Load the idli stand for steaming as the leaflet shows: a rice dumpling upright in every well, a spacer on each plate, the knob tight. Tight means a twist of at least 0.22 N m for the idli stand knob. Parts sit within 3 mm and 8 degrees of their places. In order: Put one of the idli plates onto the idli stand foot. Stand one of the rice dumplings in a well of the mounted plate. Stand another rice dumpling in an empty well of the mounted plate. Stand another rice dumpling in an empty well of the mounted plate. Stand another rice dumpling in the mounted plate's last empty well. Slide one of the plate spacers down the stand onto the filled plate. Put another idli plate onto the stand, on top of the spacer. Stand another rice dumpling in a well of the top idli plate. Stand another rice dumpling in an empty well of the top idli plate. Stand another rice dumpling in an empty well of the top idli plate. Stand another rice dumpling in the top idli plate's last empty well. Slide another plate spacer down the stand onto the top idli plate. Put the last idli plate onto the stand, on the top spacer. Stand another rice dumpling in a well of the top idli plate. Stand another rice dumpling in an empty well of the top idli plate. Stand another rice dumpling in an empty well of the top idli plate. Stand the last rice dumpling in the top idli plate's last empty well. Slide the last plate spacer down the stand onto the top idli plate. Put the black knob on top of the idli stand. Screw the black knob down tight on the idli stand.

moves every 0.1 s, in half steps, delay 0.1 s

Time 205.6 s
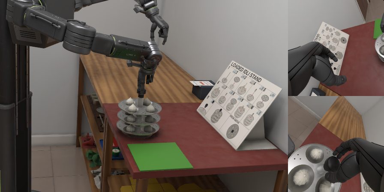C519 R509627631500600500489500599040t513513604i520565605m505566605r491534555l482533550e453567572 L524587685500600500413500550025t512487604i513435605m505463562r492466556l482467550e476540767

R498500499500492500500t500504500i500496500m500496500
R496498499500502500500t500504500i500496500m500496500
R496498499500506500500t500504500i500495500m500496500
R498498499499508498500t500504500i500501500m501500500
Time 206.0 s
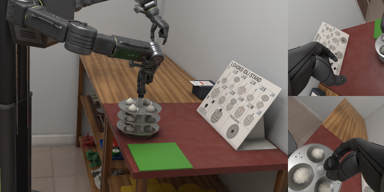C519 R509627631500600500486500599033t512516604i520562605m505562605r491534555l482533550e453567572 L524587685500600500413500550025t512487604i513435605m505463562r492466556l482467550e476540767

R498500499500512500500t501506499i500498500m500497499
R498502499500528500500t502520495i499491498m500491497r500500498l500500498e489490484
R498506499500544500500t503531489i498483496m499484495
R498508499500558500500t504534487i498482495m499482494r500500497l501500498
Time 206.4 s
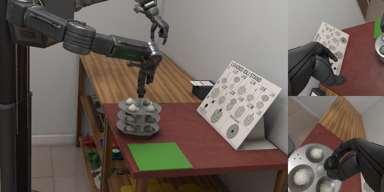C519 R509627631500600500499500600030t512519604i520561605m505561605r491534554l482533548e451566570 L524587685500600500414500550025t512487604i513435605m505463562r492466556l482467550e476540767

R498510499500564500500t505534486i498481494m499482493l501501498
R499510498500568500500t507534486r500500498
R499510498500568500500i497482495m500481493r500500498l500500498e489462483
R499510498500568500500t509534485r500500498l500500498
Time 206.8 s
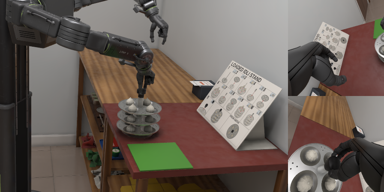C519 R509627631500600499536501593028t509519604i521559605m505561604r491534551l482533546e448562565 L524587685500600500414500550025t512487604i513435605m505463562r492466556l482467550e476540767

R499510498500568500500
R499510496500568500500t510535485r500501498l500501498
R499510496500566500500
R497510497501566502500t511535486r500501498
